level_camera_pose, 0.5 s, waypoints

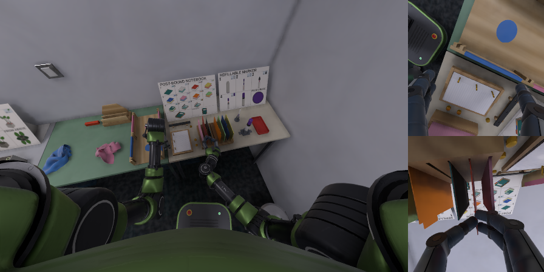R 27 754 447, -23 18 96, -97 0 -23, 0, tips 0 -5 144, 12 6 146, -12 7 146. L -265 747 438, 0 100 0, -55 0 83, 126, tips 0 75 145, 12 -74 147, -12 -74 147. Base. Head 2 58. Camera 1648, 0 85 52, 100 0 0
R507689362477518596403500477000t500500500i500500500m500500500 L434687359500600500445500583126t500500500i500500500m500500500 B500500500 E500500

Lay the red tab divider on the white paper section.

R505657361474516595404488476000t500528480i500477487m500477487
